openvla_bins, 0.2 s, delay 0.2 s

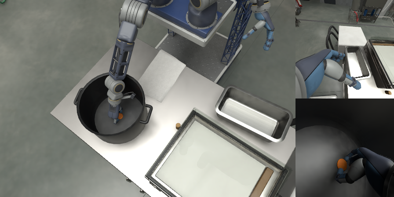R -149 93 1250, 13 31 94, -32 91 -25, 17, tips 14 18 91, 15 58 92, 5 37 54, -8 35 49. L 423 -218 935, -40 83 39, -91 -39 -11, 81, tips 13 10 103, 18 -89 104, 3 -89 105, -11 -90 102. Camera 1164, -10 -40 -91

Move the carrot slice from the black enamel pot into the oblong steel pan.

126 120 112 128 128 128 6 128 128 128 128 128 128 128 128 128 128 128 128 128 128 128 128 128 128 255 128 128 128 128 128 128 128 128 128 128 128 128
